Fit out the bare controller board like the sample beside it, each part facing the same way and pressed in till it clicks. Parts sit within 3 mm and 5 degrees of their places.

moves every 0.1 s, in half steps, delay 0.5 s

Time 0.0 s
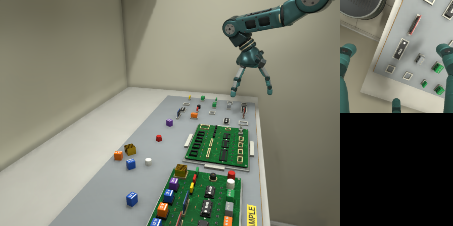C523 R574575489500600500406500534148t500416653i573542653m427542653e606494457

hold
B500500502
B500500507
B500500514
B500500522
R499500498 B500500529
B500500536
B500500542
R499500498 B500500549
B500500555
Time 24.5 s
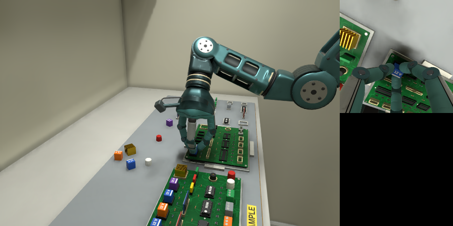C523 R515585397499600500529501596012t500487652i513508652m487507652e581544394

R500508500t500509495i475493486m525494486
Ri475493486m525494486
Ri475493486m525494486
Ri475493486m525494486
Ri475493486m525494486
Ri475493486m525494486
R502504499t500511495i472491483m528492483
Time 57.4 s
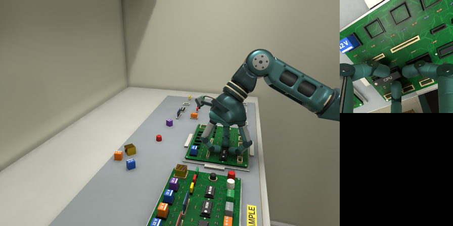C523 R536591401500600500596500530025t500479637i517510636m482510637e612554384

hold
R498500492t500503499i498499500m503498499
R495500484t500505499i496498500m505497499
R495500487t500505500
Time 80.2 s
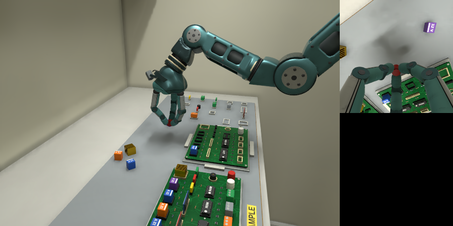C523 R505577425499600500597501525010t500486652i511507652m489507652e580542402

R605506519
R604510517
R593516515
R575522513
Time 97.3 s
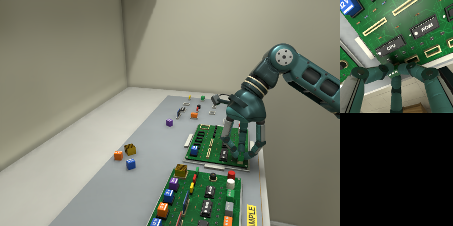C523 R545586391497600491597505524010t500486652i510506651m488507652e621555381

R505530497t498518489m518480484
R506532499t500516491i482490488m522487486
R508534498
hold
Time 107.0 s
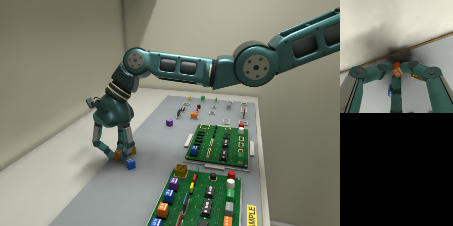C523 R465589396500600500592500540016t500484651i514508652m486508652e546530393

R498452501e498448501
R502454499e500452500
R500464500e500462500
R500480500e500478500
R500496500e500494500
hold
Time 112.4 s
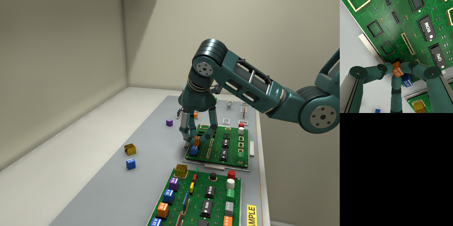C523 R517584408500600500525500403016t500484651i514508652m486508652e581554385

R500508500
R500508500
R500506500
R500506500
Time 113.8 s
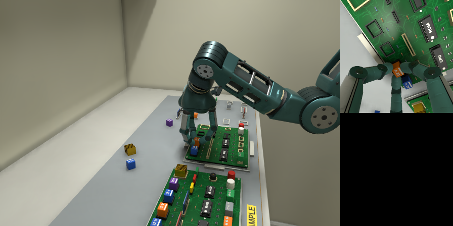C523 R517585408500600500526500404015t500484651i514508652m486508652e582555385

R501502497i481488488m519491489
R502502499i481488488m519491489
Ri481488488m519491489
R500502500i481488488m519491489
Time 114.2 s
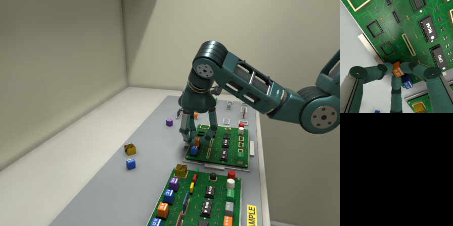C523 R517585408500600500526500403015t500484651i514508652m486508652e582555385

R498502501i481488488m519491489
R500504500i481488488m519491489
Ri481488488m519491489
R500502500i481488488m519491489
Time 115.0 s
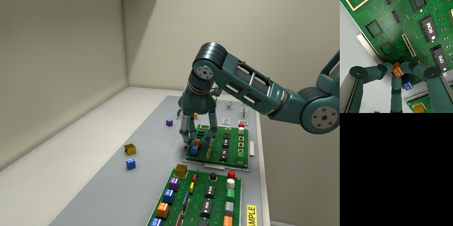C523 R517586408500600500526500403015t500484651i514508652m486508652e582555385

R502514499i478486485m522489486
R503520498i478486485m523489486
R503526498i478486486m522489486
R503530498i479486486m522489486
R505534497
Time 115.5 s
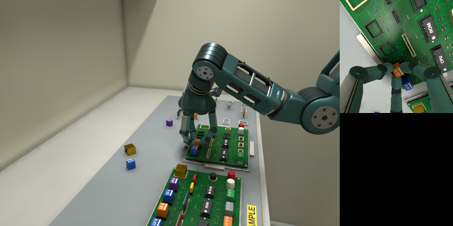C523 R517586408500600500526500403015t500484651i514508651m486508651e582555385

R505534497
hold
R503522498
R502512499
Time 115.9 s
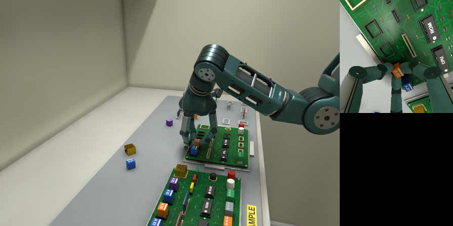C523 R517587408498600500526501403015t500484651i514508651m487508651e583555385

R500504500
R500496500
R500496500
hold
hold
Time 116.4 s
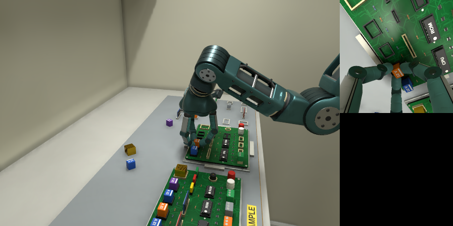C523 R517587408499600500526501403015t500484650i514508650m487508651e583555385

hold
Rt500513494i483490490m517490490
Rt500504498i494496497m506497497
R500494500t500499500i501500500m499500500
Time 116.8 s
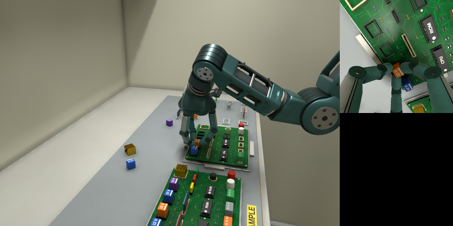C523 R517587408500600500526500404015t500484651i514508651m487508651e582555385

R500476500
R497456507500502500500
R484454535500514500500
R469466570500528500500t500499500i501500500m499501500
R458480593500536500500t500498501i502501501m498501501
R454488599500538500500t500497501m497501501
R455496601500540500500t500498501
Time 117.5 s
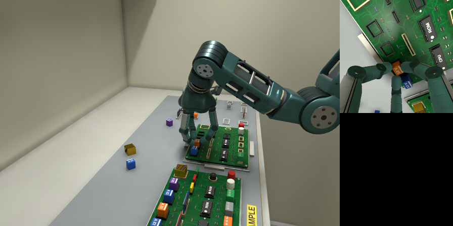C523 R517582408500600500526500403018t500483651i515509651m485508651e580554385

R456498598502540499500
R459502592503536501500t500499501
R463506583501532502500
R472512563501526502500
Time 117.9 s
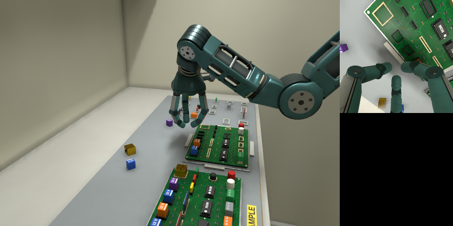C523 R509577424500600500504500400021t500481652i516509652m484509652e569546393

R482512544501518502500
R493510520
R499504505
hold
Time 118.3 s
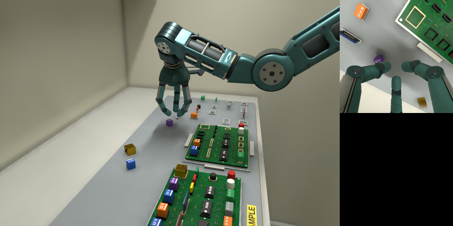C523 R502577441500600500480500402023t500480652i517510652m483510652e560535402

R499500498
hold
R500502500t500497500i503502501m497502501
R500516500500502500500
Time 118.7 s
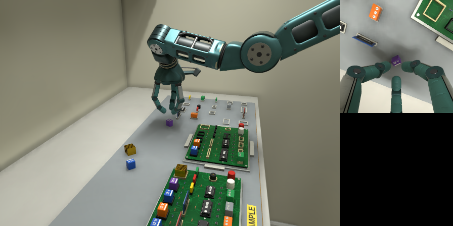C523 R499579449500600500470500405023t500479653i517510652m483510652e555526408

R499530498i503502500m497502500
R499538498
R500538500
R500530500
R500522500
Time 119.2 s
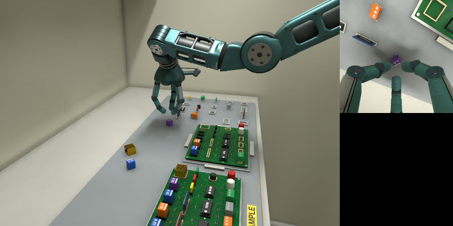C523 R499580449499600500470500405026t500478653i518510652m482511652e555526408

R500510500500500500500
hold
hold
Rt500503500i498499500m502499500
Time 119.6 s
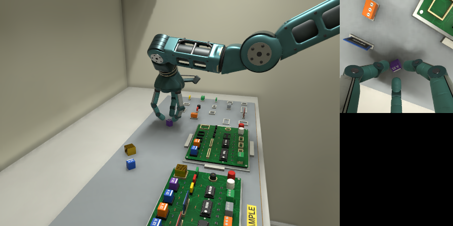C523 R499587449500600500469500405030t500477653i520512652m480512652e555526408

Rt500506500i496498500m504498500
hold
Rt500506500i496498500m504498500
Rt500506500i496498500m504498500
Rt500506500i496498500m504498500
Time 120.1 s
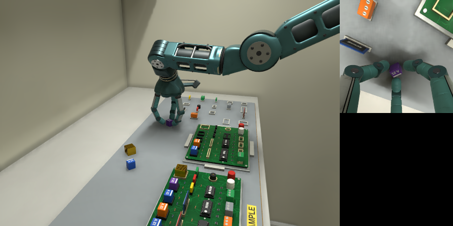C523 R499589449500600500469500405031t500477653i520512652m480512652e554525408

Rt500500499i496498500m499500500
Ri496498500
Rt500506498i496498498m506497498
Rt500513495i489494493m514492493
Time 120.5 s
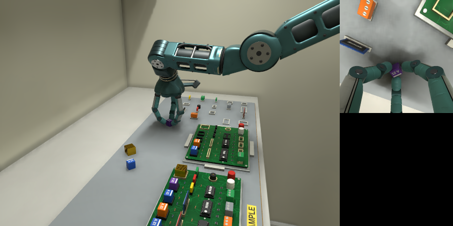C523 R499589449500600500469500405020t500483653i516509652m483510652e554525408

Rt500515494i487492491m517490491
hold
Ri488493493
Ri489494494
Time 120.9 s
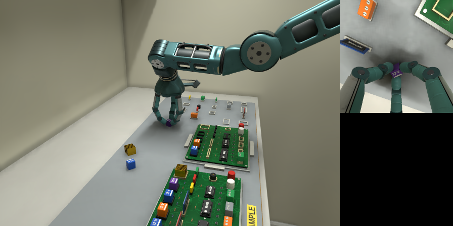C523 R499589449500600500469500405017t500484652i513507653m483510653e554525408

hold
hold
R500482500
R500462500500504500500
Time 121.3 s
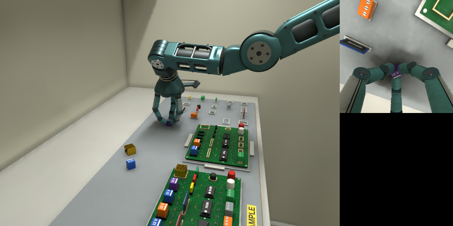C523 R499589449500600500469500405012t500487652i511506651m485509652e554525408

R503444498501518502500
R505440497502536503500
R503452498502556508500
R499470498501568513500t500514493i488494493m517491490
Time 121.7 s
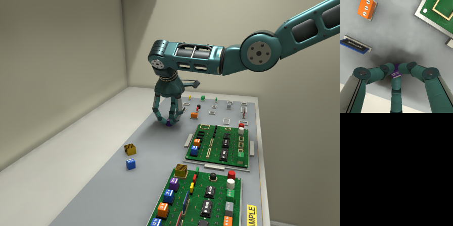C523 R499589449500600500469500405013t500487652i511506651m485509652e554525408

R491484501501574518500m517491491
R483488503500574519500i487493493m518490490
R478490506499574522500i487494493m518491490
R475494505497574523500
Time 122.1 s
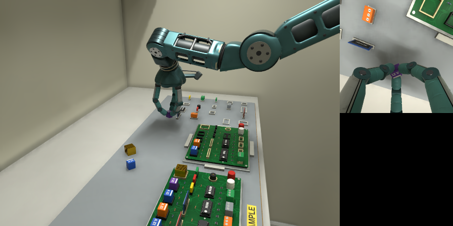C523 R499578449498600501453500412013t500487652i511506651m485509652e553523408

R474496504494574525500
R473496502492574526500t500515492i487493493m519490490
R476498498489574525500t500516492i486493492m520490489
R479500496486574523500t500516491i486493492m520490488
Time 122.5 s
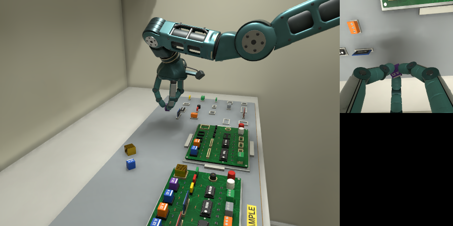C523 R497575449487599506416492446012t500487652i511506651m485509652e550516411

R484500493483574519500i486493492m520490488
R485496490481574516500t500518490i484492491m522489487
R492496486478572511500i484492491m522489487
R495496484475572508500i484492491m522489487
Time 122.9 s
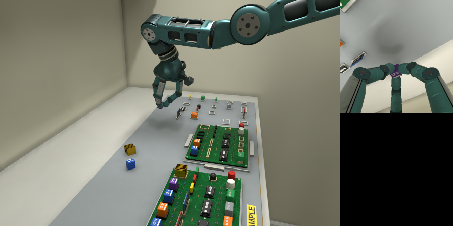C523 R491574450474596512403475495012t500487652i511506651m485509652e548509415

R500496481474574504500i484492491m522489487
R505496481474574499500i484493491m522489487
R512498481475574496500i484493491m522489487
R515498482476574495500i484493491m522489487
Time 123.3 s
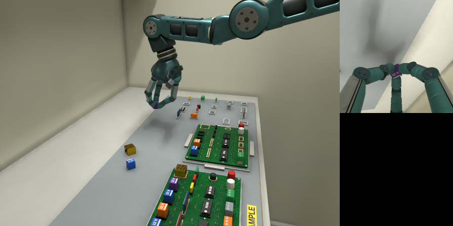C523 R487574448470594516419466547012t500488652i511506651m485509652e549507418

R523500477477574493500i484493491m523489487
R532500476479574492500i484493491m523489487
R547504477482574492500i485493491m523489487
R559504474483576491500i485493491m523489487
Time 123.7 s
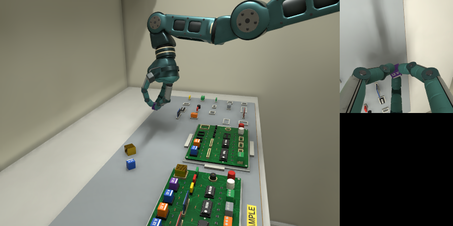C523 R488573444476596513455477586012t500488652i511506651m485509652e552510420

R572502469485576490500i485493491m523489486
R578502467486576492500i485493491m523489486
R580504471489578493500i485493491m523489486
R577506473491578493500i485493492m523489487
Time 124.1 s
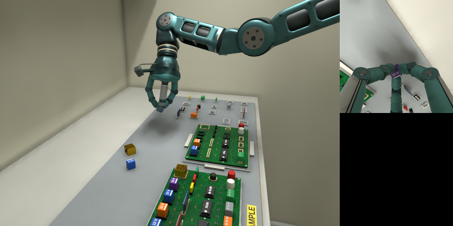C523 R493573440486599508504492600012t500488652i511506651m485509652e559525418

R569508475494578494500i485493492m523490487
R558514477496576493500i485494492m523490487
R538526482497568495500i485494491m523490486
R521538488499554498500i485494491m523490486
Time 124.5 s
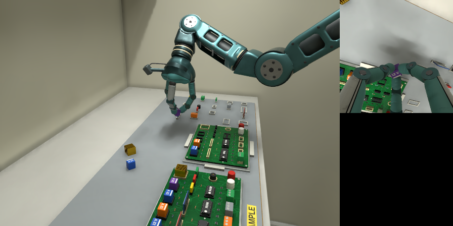C523 R506573434494600504548500588012t500488652i511506651m485509652e570539414

R508542493500532500500i485494492m523490487
R502538496i485494492m523490487
R500524500i485494492m523490487
Ri485494492m523490487
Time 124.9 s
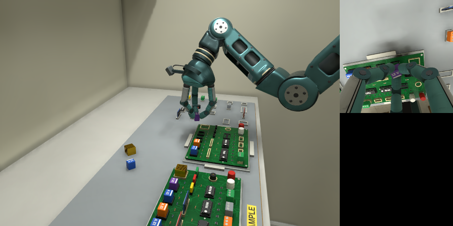C523 R521576428500600500590500544012t500488652i511506651m485509652e586553404

Ri485494492m523490487
Ri485494492m523490487
Rt500519489i485494492m523490486
R498500501500496500500i485494492m523490486
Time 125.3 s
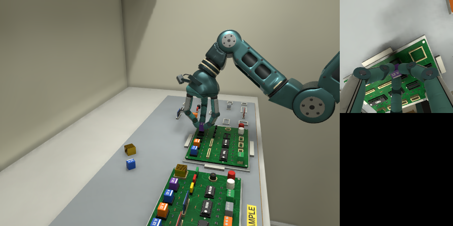C523 R523584427500600500597500526012t500488652i511506651m485509652e590556400

R498502501500494500500i485494492m523490486
Ri485495492m523490486
R500502500500498500500i485495492m523490486
R500504500i485495492m523490486
R500506500i485495492m523490486
R500506500i485495492m523491486
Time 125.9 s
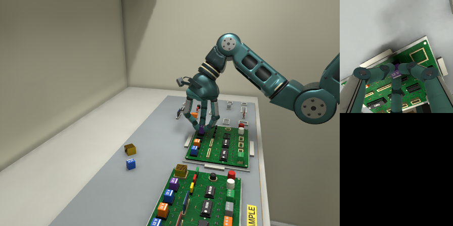C523 R523584427500600500596500528012t500488652i511506651m485509652e590556401

R500506500i485495492m523491486
Ri485495492m523491486
Ri485495492m524491486
Ri485495492m524491486
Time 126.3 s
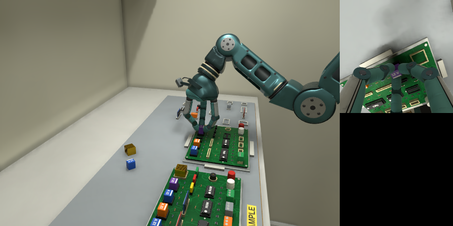C523 R523585427500600500596500529012t500488652i511506651m485509652e590556401

Ri485495492m524491486
R500500500t500520488i483494491m526490485
R502506499t500521487i482493490m527489483
R503514501t500522487i482493490m527489483
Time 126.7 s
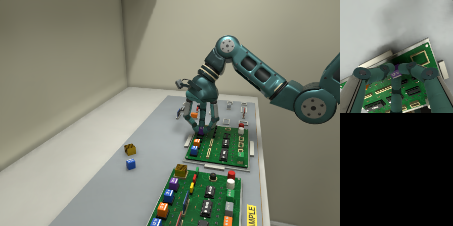C523 R523586427500600500596500529012t500488652i511506651m485509652e590556401

R504518500i482493490m527489483
R504524500i482494490m527489483
R506530499i482494490m527489483
R506534499t500519490i480488486m524486485
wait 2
R503522498
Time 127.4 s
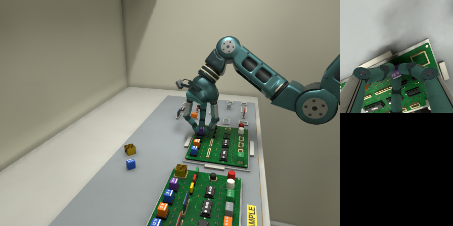C523 R523586427499600500596501529011t500488652i511506651m485509652e591557400

R503512498
R502504499
R500496500
hold
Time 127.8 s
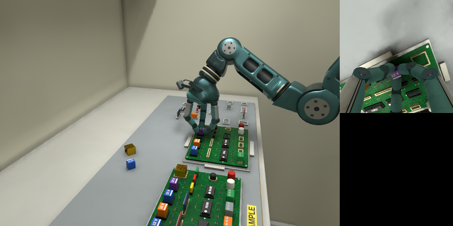C523 R523587427498600500596502529011t500488652i510506650m485509651e591557400

Rt500517491i483490489m522488487
R502496499t500518490i482490488m523487486
hold
Rt500514493i485492491m518489490
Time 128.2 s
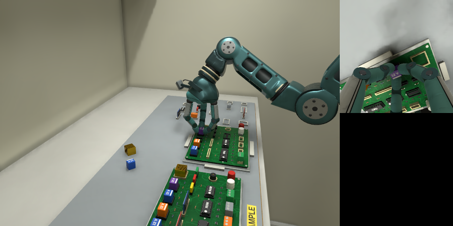C523 R523587427499600500596501529011t500488652i510506651m485509652e591557401

Rt500505498i495497497m506496497
Rt500499500i501500500m499500500
Rt500499500
Rt500499500i501501500m499501500
R499500498t500498499i502501499m498501499
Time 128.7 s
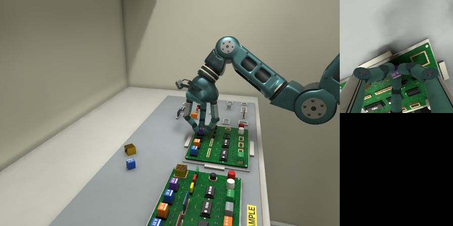C523 R523586427500600500596500529011t500488652i510506651m485509652e591556400

Rt500497499i503502499m497502499
Rt500497499
Ri502501500
Rt500497500i502501501m501500500
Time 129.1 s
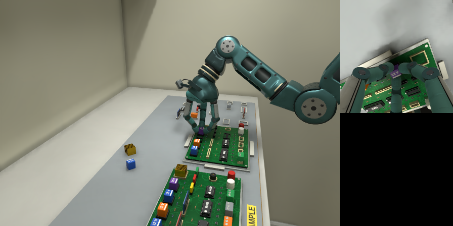C523 R523586428500600500596500529016t500485653i512507652m483510653e590556401

R500496500i502501501m502499500
R500480500i502501501
R495462496500498500500i502501501m501499501
R471462475500486500500
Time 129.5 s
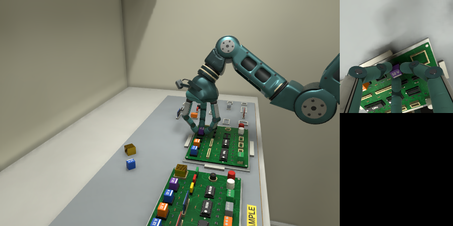C523 R523586427500600500596500529023t500482652i515509651m480511652e590556400

R446470453500474500500
R428482438499466498500
R423488434500464500500
R422492432500462500500
R424496431500462500500
